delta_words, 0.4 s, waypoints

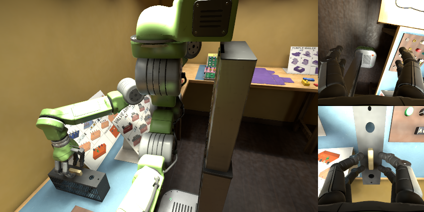R -390 578 472, 0 100 0, -27 0 -96, 33, tips 18 -24 146, 18 25 147, -18 24 147, -18 -24 147. L -79 519 59, 0 100 0, -98 0 18, 126, tips 18 74 147, 18 -74 147, -18 -74 147, -18 74 147. Base. Camera 722, -2 51 86, 100 4 0

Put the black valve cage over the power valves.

R down 16 cw 1 close 1t500500500i500500500m500500500r500500500 L right 0
